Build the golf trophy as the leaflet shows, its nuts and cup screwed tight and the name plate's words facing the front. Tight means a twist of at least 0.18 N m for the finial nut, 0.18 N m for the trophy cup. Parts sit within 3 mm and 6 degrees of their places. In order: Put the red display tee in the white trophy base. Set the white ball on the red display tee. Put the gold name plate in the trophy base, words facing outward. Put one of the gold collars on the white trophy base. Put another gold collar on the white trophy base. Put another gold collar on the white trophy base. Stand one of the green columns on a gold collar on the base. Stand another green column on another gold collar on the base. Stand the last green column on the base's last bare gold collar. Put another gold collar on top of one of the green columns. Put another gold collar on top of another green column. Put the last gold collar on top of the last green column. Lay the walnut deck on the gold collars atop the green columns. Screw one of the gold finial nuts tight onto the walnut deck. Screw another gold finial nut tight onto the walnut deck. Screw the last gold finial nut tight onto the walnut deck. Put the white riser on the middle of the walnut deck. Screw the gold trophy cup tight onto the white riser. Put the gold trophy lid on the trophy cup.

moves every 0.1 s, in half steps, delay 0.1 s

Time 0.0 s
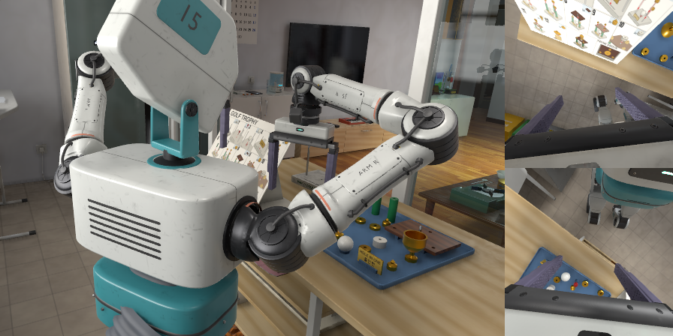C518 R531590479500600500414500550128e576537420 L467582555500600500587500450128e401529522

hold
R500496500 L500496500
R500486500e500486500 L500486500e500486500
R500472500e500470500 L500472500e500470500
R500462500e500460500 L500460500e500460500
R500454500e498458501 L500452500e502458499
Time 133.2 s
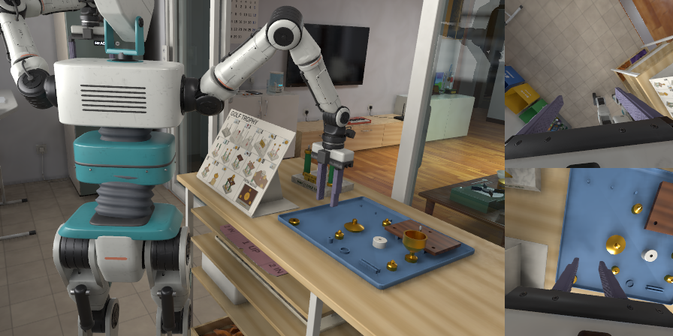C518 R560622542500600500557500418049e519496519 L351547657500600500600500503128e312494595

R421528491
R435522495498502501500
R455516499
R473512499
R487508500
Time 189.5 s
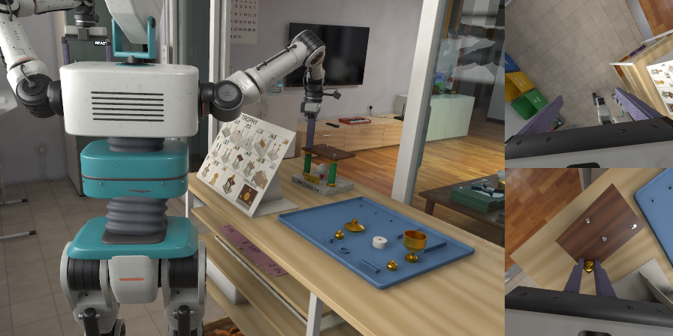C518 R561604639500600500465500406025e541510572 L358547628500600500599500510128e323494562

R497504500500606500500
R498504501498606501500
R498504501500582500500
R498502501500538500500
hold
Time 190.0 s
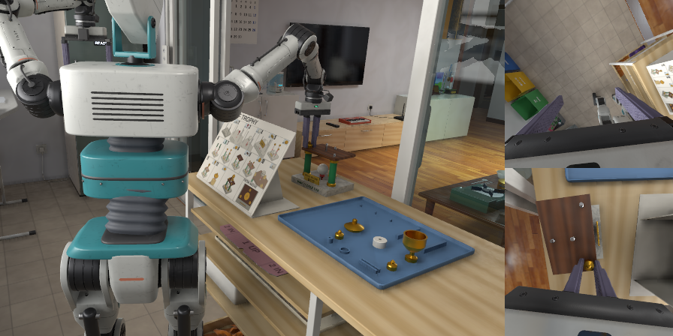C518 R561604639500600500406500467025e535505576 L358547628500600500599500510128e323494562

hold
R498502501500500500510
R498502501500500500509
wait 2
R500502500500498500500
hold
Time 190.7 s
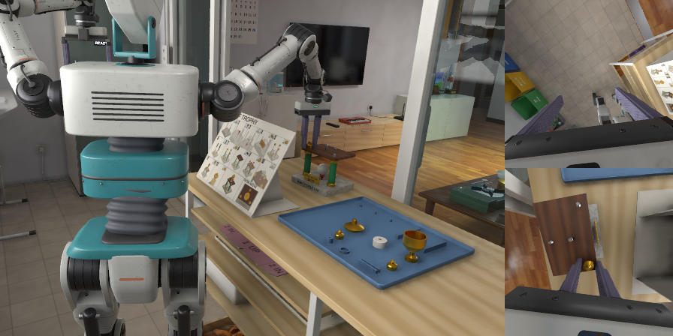C518 R560604639500600500405500468034e535505576 L358547628500600500599500510128e323494562

R500500500500492500500
R500500500500454500500
R500500500500414500500
R500500500500398500500e528522481
R500498500500394500500
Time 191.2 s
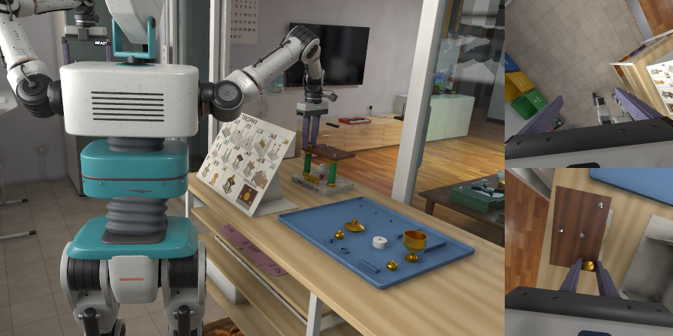C518 R560604639500600500422500437034e537507574 L358547628500600500599500510128e323494562

R501498502500394500500
R501500502500394500500
R500502500500394500500
R500500500501394502500
R499500498500394500500
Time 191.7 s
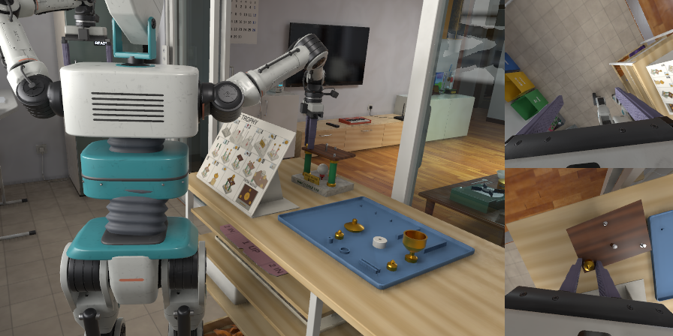C518 R561604639500600500513500401034e543512570 L358547628500600500599500510128e324494562

R500498500502394499500
R500500500500394500500
R500500500500394500500
R502500499500394500500
R500498500501394502500
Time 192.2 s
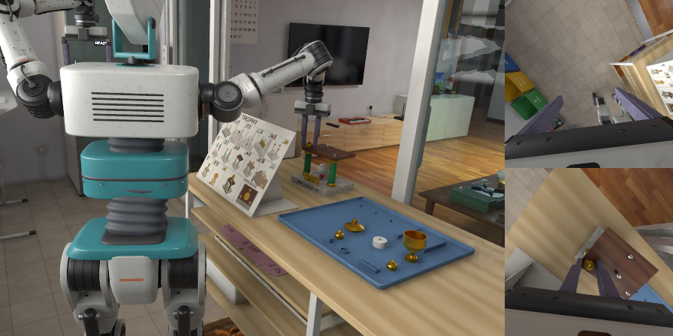C518 R560604639500600500591500460034e547517568 L358547628500600500599500510128e324494562

R500500500500394500500
R500500500500394500500
R500500500500394500500
R500500500500394500500
R500500500500394500500
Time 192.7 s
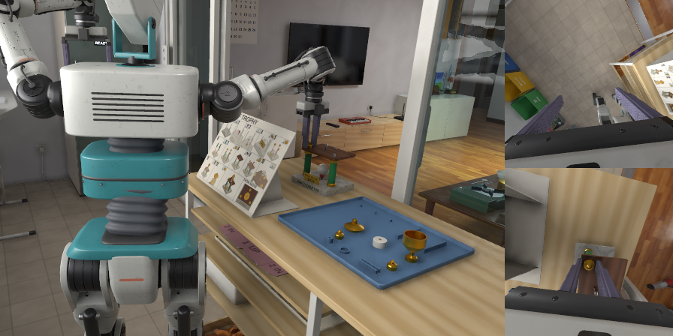C518 R561604639500600500576500565034e550520566 L358547628500600500599500510128e324494562

R500500500500394500500
R500500500500394500500
R500500500500394500500
R500500500500394500500e507516496
R500500500500392500500
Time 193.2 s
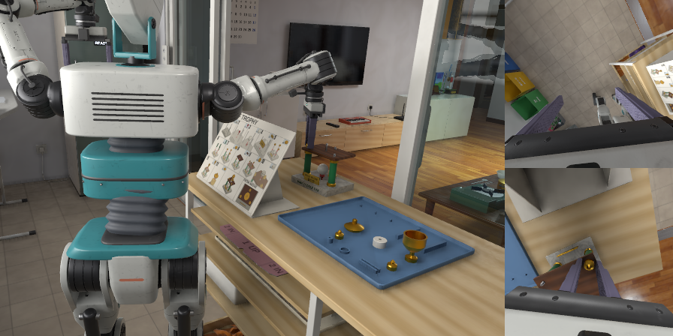C518 R561604639500600500484500599034e551523566 L358547628500600500599500510128e324494562

R500500500500392500500
R500500500500402500500
R500500500500440500500
R500498500500480500500
hold
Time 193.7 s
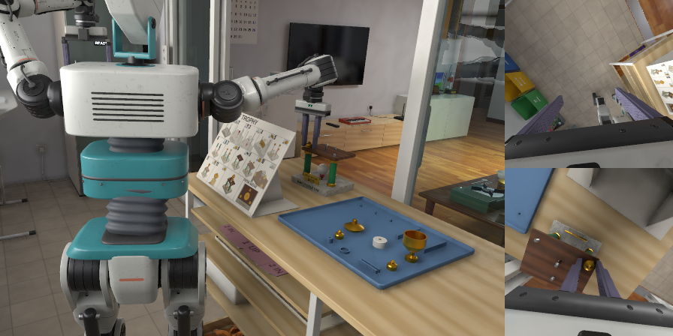C518 R561604639500600500419500559034e552525565 L358547628500600500599500510128e324494562

R500500500500500500483
hold
hold
hold
hold
hold
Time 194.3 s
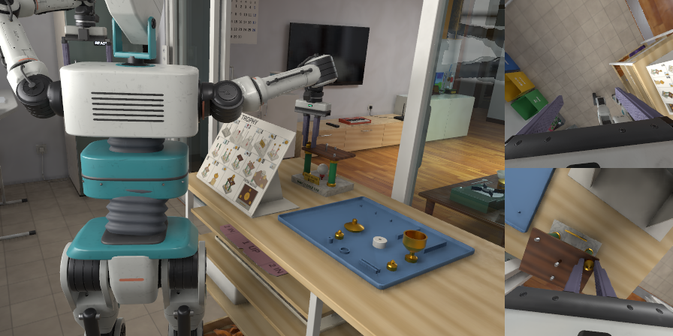C518 R560604639500600500418500558025e552525565 L358547628500600500599500510128e324494562

R500500500500508500500
R500500500500546500500
R500500500500586500500
R500502500500602500500
R500502500500606500500e498496501
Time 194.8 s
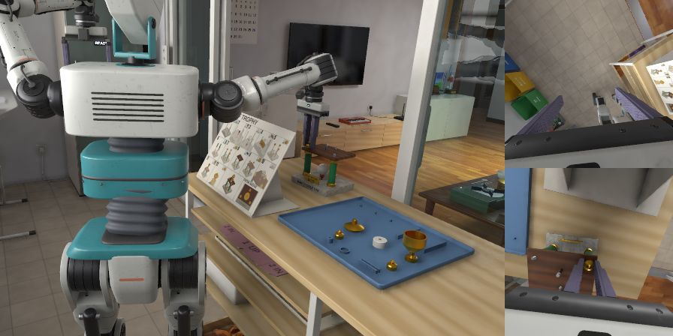C518 R560604639500600500443500582025e552524565 L358547628500600500599500510128e324494562

R500502500500608500500
R500502500498606501500
R502504499498606501500
R502504499500606500500
R502504499499606498500
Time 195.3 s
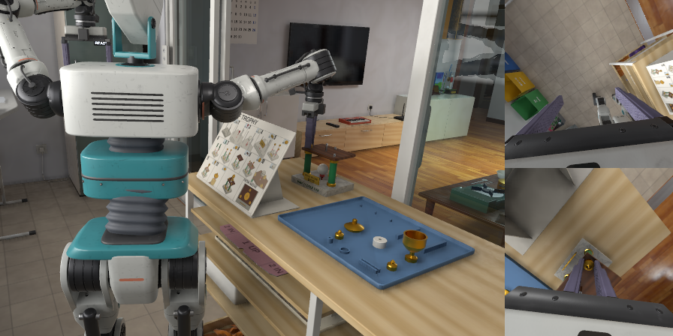C518 R560604639500600500549500587025e550522566 L358547628500600500599500510128e324494562

R502504499498608501500e495494504
R500504500498608501500
R499504498498606501500
R500504497498606501500
R499504498498606501500
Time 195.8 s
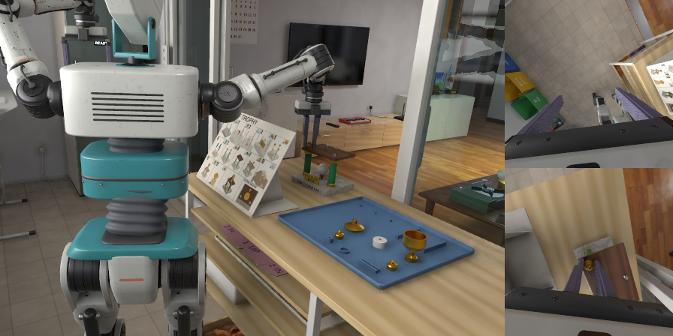C518 R561604639500600500599500513025e549519567 L358547628500600500599500510128e324494562

R499504498498606501500
R499504498498606501500e492490507
R499504498498606501500
R499504498498606501500
R499504498498608501500
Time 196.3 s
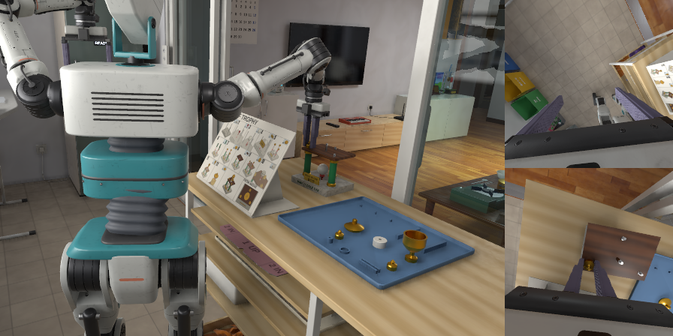C518 R561604639500600500554500416025e546515569 L358547628500600500599500510128e324494562

R499504498498608501500
R499504498498606501500
R499504498500606500500
R499504498500606500500
R499504498498606501500
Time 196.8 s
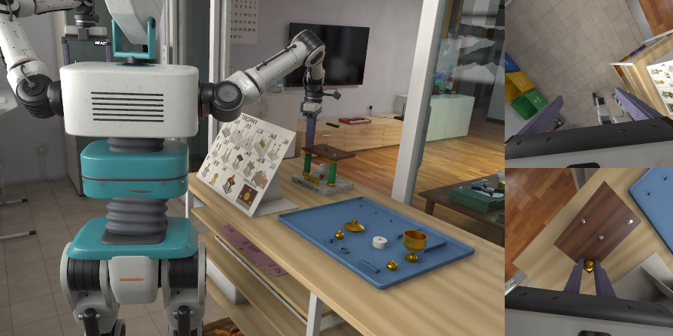C518 R561604639500600500456500410025e541510571 L358547628500600500599500510128e324494562

R500504500498608501500
R500504500498600501500e480490514
R500502500500562500500
R500502500500524500500
hold
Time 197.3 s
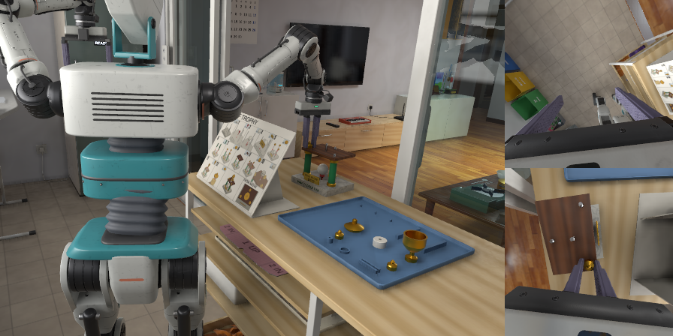C518 R561604639500600500406500465025e536506575 L358547628500600500599500510128e324494562

hold
R500502500500548500500
R500502500498586501500
R500502500498562501500
R500502500500522500500
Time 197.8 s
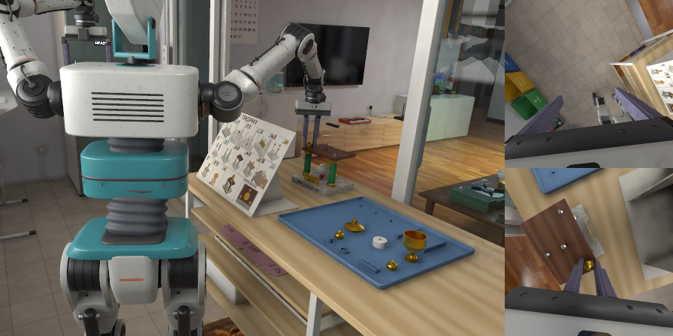C518 R561604639499600500400499504026e534505577 L358547628500600500599500510128e324494562

R500502500
hold
R500502500500500500510
hold
hold
hold
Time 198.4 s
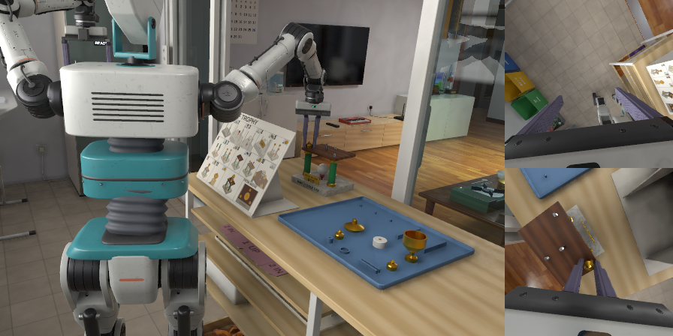C518 R561604639500600500400500508035e533504577 L358547628500600500599500510128e324494562

R500500500500492500500
R498498501500454500500
R498498501500412500500
R500498500500396500500
R503498500502392499500
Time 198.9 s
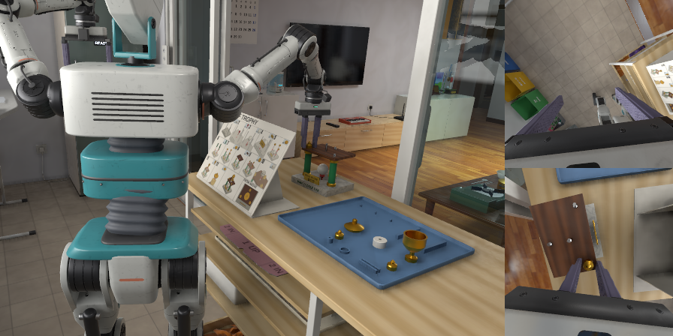C518 R560604639499600500404499473035e535506576 L358547628500600500599500510128e324494562

R501498502502392499500
R500498500500400500500
R500500500500438500500
hold
R499500498500498500500
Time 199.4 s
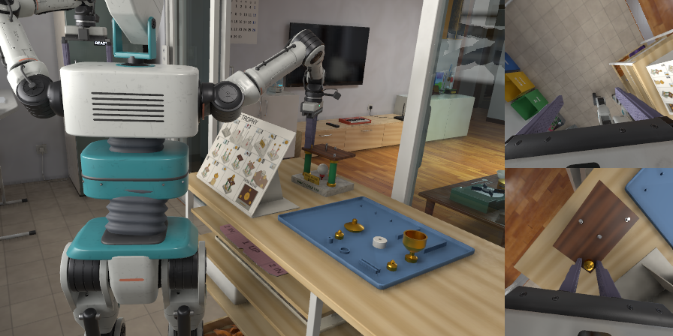C518 R561604639500600500460500408035e541509572 L358547628500600500599500510128e324494562

R500500500500500500482
R500500500
hold
hold
hold
hold
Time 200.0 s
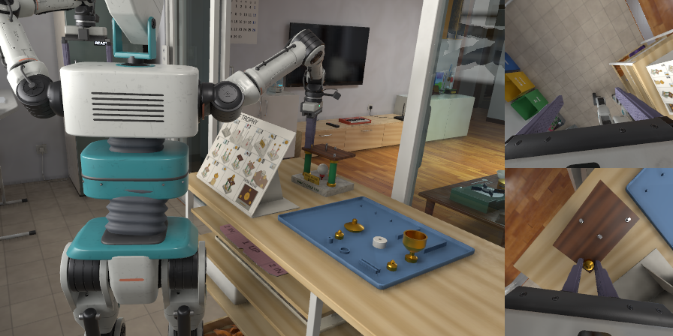C518 R561604639500600500462500408025e541509572 L358547628500600500599500510128e324494562

R500500500500508500500
R500500500500546500500e495496504
R500502500500588500500
R500502500498608501500
R500502500498612501500
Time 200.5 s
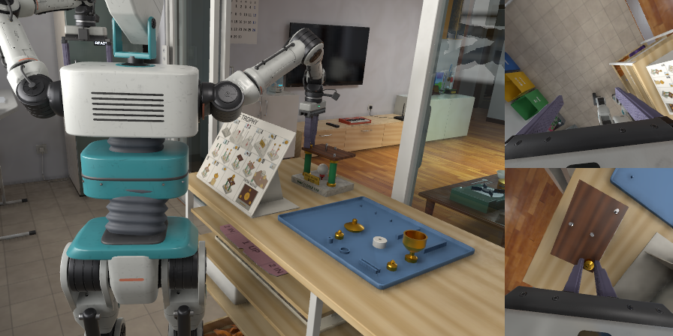C518 R561604639500600500433500426026e539508573 L358547628500600500599500510128e324494563

R500502500500612500500
R500502500500604500500
R499502498498564501500
R500502500500522500500
hold
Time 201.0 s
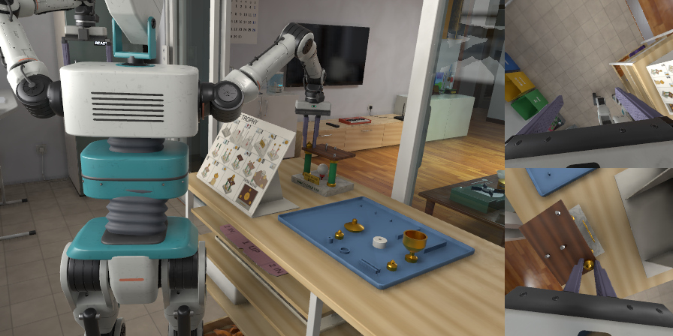C518 R561604639500600500400500506025e533504577 L358547628500600500599500510128e324494562

hold
R499502498500502500511
hold
hold
hold
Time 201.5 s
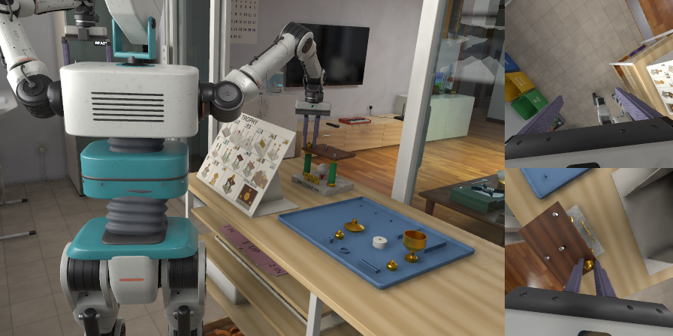C518 R561604639500600501400500508025e533504577 L358547628500600500599500510128e324494562

R501498502
R501486502
R500472497
R506462479
R513460460500496500500
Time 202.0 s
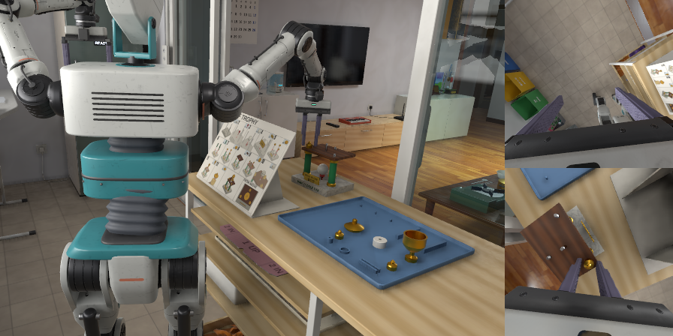C518 R561602639500600500400500508036e533503576 L358547628500600500599500510128e324494562

R524472432498488501500
R530490409498478501500
R529502401500470500500e531480413
R529510404499466498500e529488417
R527514408499464498500e521494426
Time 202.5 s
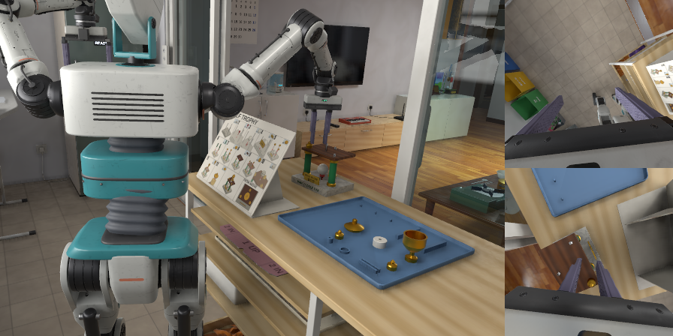C518 R567595619500600501400500493036e538495557 L358547628500600500599500510128e324494563

R525516413497464500500e515498432
R525516415497464500500
R525516418499464498500
R522518421500464500500
R521518424500464500500
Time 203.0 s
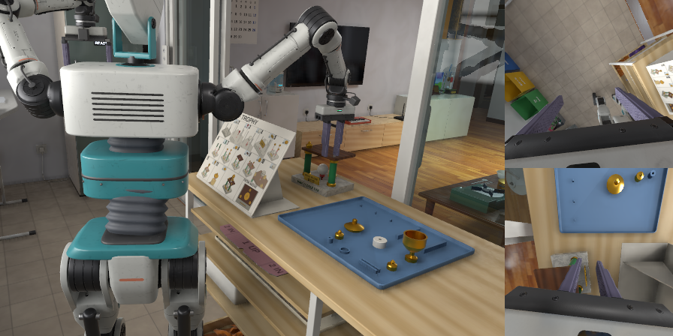C518 R573600594500600500409500459036e542495537 L358547628500600500599500510128e324494563

R521518426497464500500
R521518426497464500503
R520518428499466498500
R518518426499464498504
R518516426499464498500
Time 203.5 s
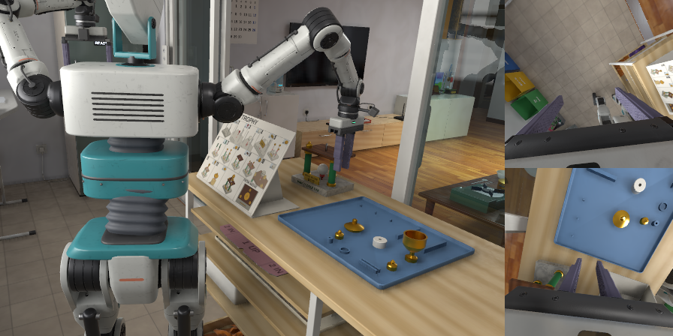C518 R578605576499600500426500433036e543496522 L358547628500600500599500510128e324494563

R515518429500464500500
R517518430500464500500
R517518428499464498500e495516451
R516518426497464500503e494518450
R514516427498464501500
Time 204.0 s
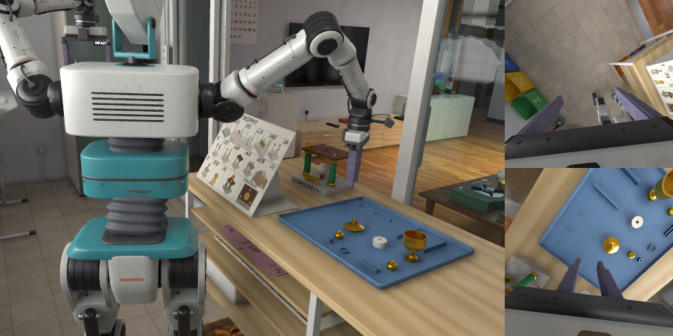C518 R583610553500600501457501410040e541500508 L358547628500600500599500510128e324494563

R513514426500464500500
R511514424499464498500
R511514424499464498500
R510514423500464500500
R509514421500464500500e484492487
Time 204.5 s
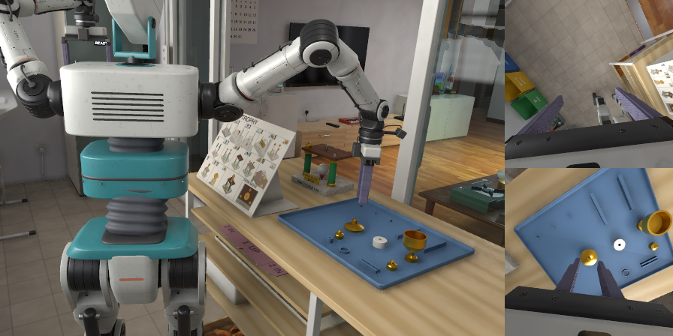C518 R586615532500600500491500400043e537505495 L358547628500600500599500510128e323494563

R510512420500464500500e491468523
R513510417499464498500e495472525
R514512415499462498500e498490507
R515516410499462498500e501506492
R517518409500464500500e501518483
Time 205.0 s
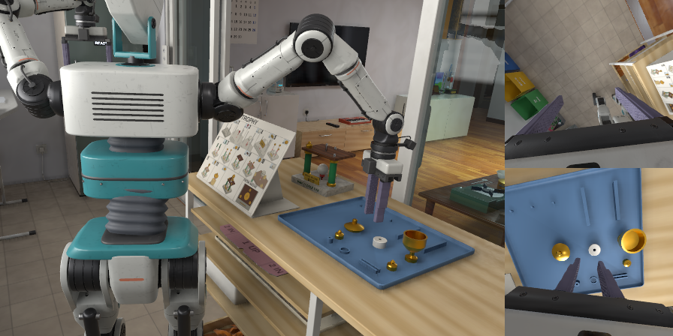C518 R589618512500600501522501402043e535501495 L358547628500600500599500510128e324494562

R517520409498464501500e502528475
R517522412497466500500e504536470
R514522424499474498500e507528484
R513520441499482498500e513522497
R510516462e513516502
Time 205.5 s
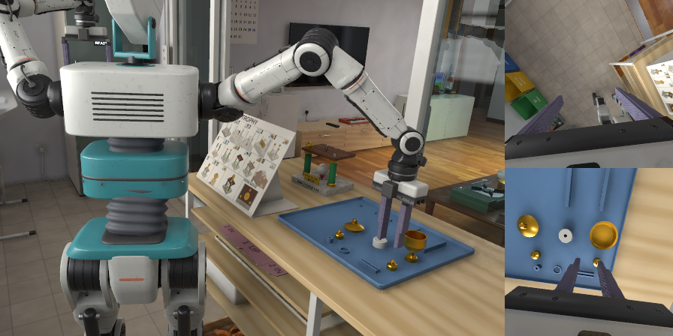C518 R593624487500600500552501415043e535509488 L358547628500600500599500510128e323494563

R506514479e511510504
Re507504505
R500504497
hold
hold
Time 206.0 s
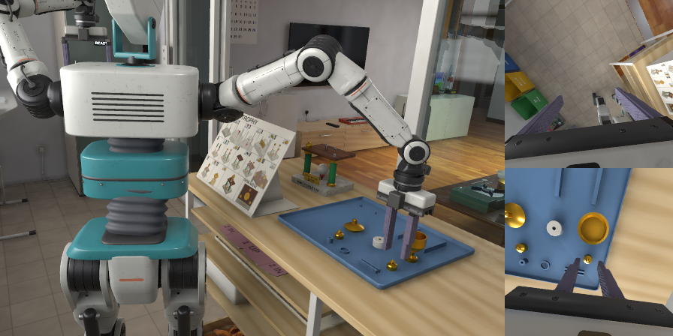C518 R595627479500600500557500418043e537512489 L358547628500600500599500510128e324494562

R497512503
R495524504
R497538503
R500548500
R500538500
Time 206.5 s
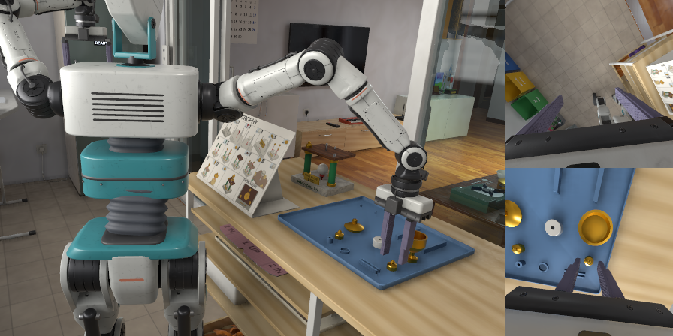C518 R594631480500600500557500418043e539514488 L358547628500600500599500510128e324494562

R500522500500498500500
R500508500
R500502500500500500500
hold
R500500500500500500474
hold
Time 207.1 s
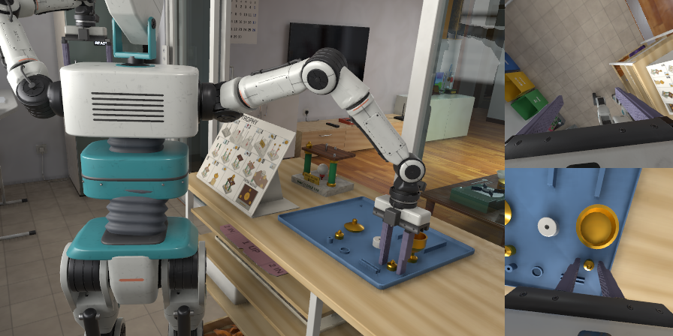C518 R594638480500600500557500418043e541518488 L358547628500600500599500510128e324494562

hold
hold
hold
hold
R500492500
R500480500
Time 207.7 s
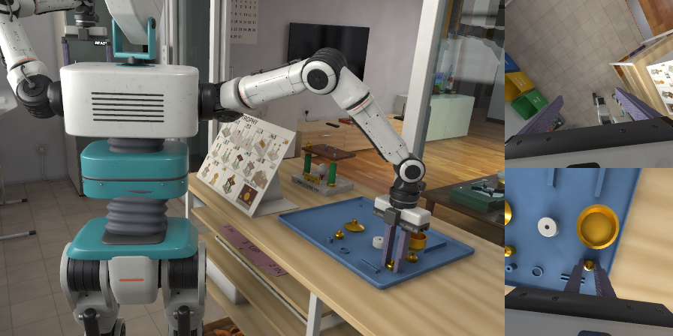C518 R594638480500600500557500418025e541518488 L358547628500600500599500510128e324494562

R499468508
R497460524
R494458548500494500500
R490462574500484500500
R489468586501474502500
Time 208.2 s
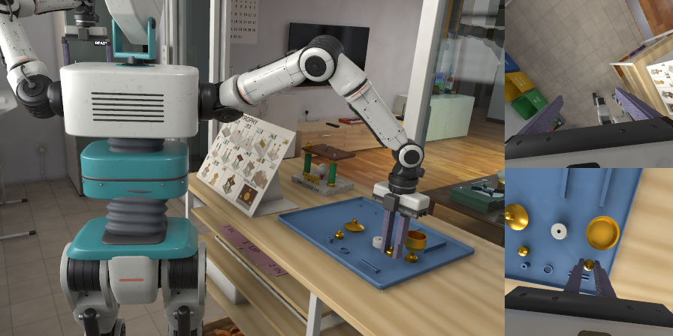C518 R593629485500600500559500419025e539510491 L358547628500600500599500510128e324494563

R489472586501466502500
R488476581501464502500
R490478577501464502500
R490480574501464502500
R490480572502464499500
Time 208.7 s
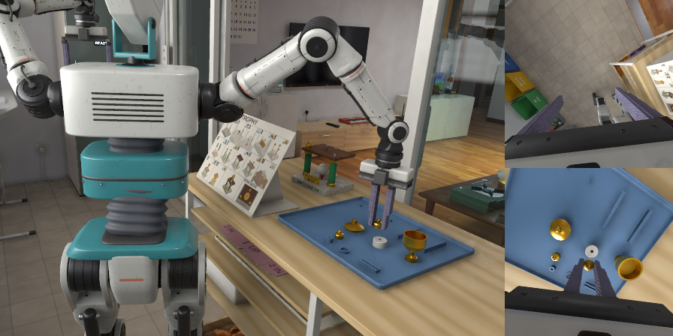C518 R591621508500600499581500441025e538501500 L358547628500600500599500510128e324494562

R491482569502466499500
R494482566501466502500
R494482566501464502500
R492482565500464500500
R491482563500464500500
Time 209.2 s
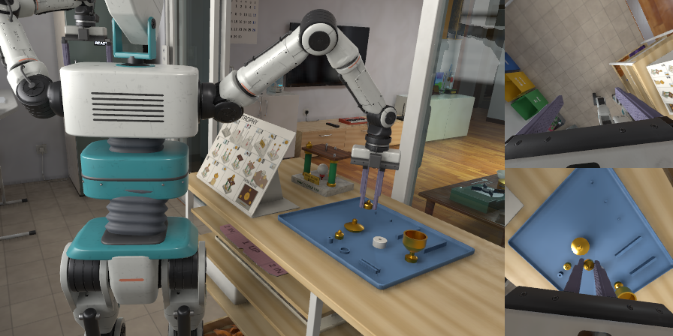C518 R589616528500600500596500472025e538498506 L358547628500600500599500510128e324494562

R491482563501464502500
R494482563501464502500
R494482563500464500500
R494482563502466499500
R494482561503466500500
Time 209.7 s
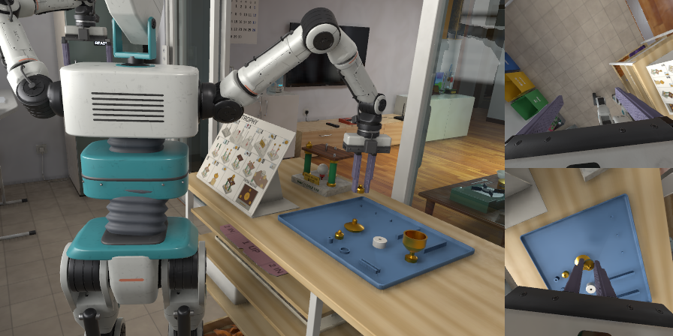C518 R587611546500600499600500507025e540497511 L358547628500600500599500510128e324494562

R494480561501464502500
R495480562500464500500
R492482565500464500500
R494484566500464500500
R494484566500464500500
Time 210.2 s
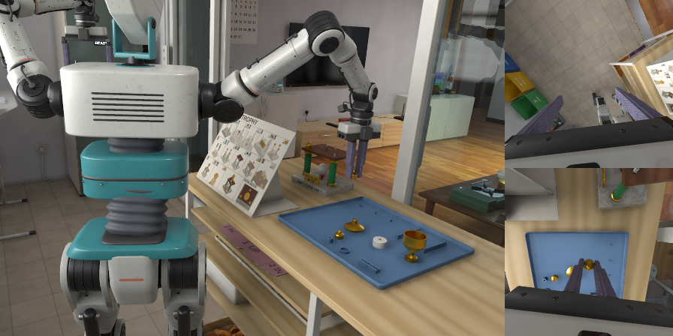C518 R585606563500600500591500541025e543499515 L358547628500600500599500510128e324494562

R494486566501466502500
R492486567503466500500
R492486570502464499500
R492486573500464500500
R490488577500464500500
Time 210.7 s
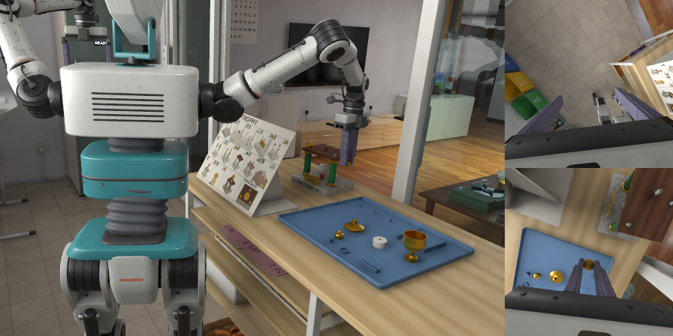C518 R583601582500600500572500570025e548503523 L358547628500600500599500510128e324494562

R491488579502464499500
R491488582502466499500
R490492577501470502500
R492496567501476502500
R495498552502484499500
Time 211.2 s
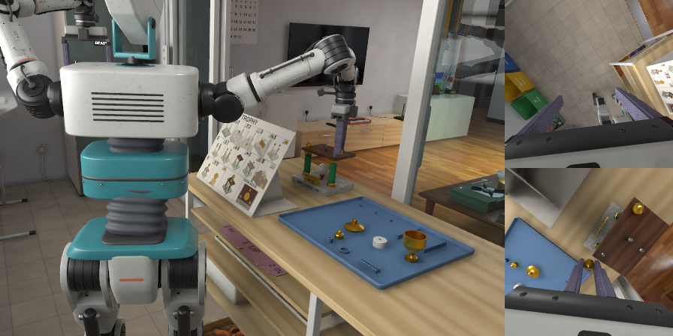C518 R581598604500600499545501589025e554513537 L358547628500600500599500510128e324494562

R495502534
R497504518
R501504507
hold
R500502500
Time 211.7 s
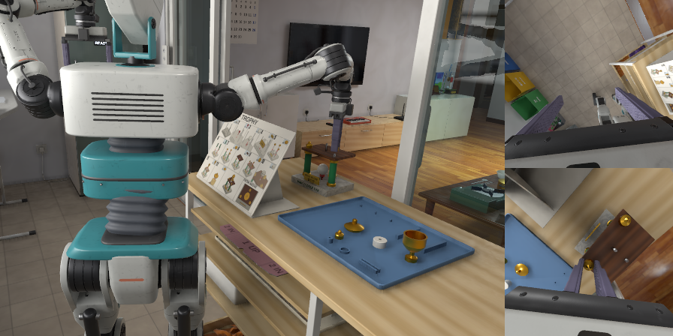C518 R580599612500600500538500592025e556517543 L358547628500600500599500510128e324494562

hold
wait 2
R497504500
R497508500
R500510500
R500510500
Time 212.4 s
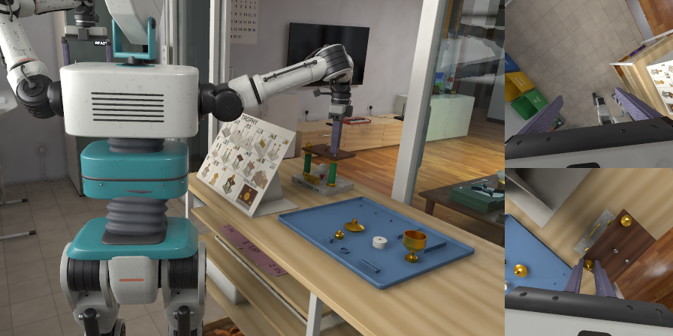C518 R580600612500600500539500592025e556517543 L358547628500600500599500510128e324494562

R500508500
R500508500
R500510500
R500512500
hold
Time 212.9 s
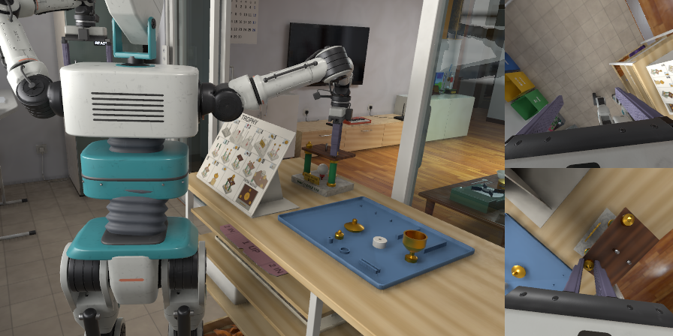C518 R580603612500600500539500592025e556518543 L358547628500600500599500510128e324494563

hold
hold
R500504500500544500500
R500504500500590500500
R500504500500606500500
R500504500500608500500
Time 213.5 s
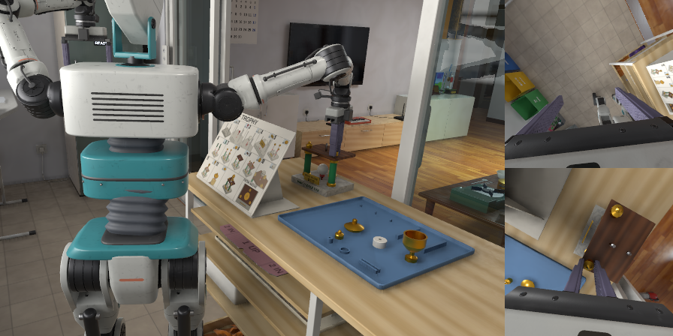C518 R580603612500600500559500581025e555517544 L358547628500600500599500510128e324494562

R500504500500608500500
R500504500500608500500
R500504500500608500500
R500504500500608500500e480470520
R500504500500610500500
